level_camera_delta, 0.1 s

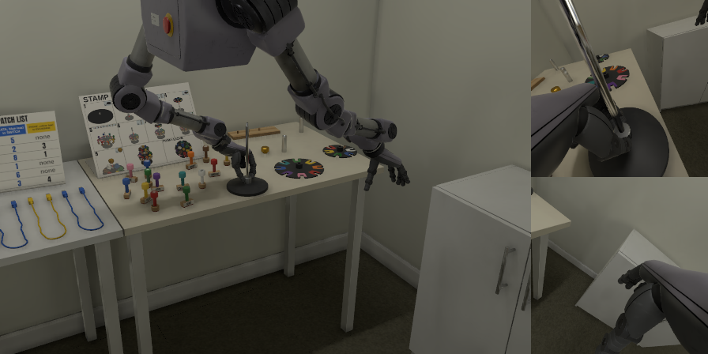R 371 718 1572, 0 100 0, 87 0 49, 96, tips 15 -12 123, 26 105 124, 5 106 125, -16 106 122, -40 102 103. L -56 766 1724, 25 94 -25, -71 1 -70, 21, tips 15 -28 124, 22 -64 126, 5 -63 125, -12 -43 56, -28 -40 51. Base. Camera 1608, 0 41 91, 100 -1 0

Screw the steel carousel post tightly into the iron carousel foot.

R500500500 L501501500499534501485t501490498i499508498m500503499r500500500l500500500
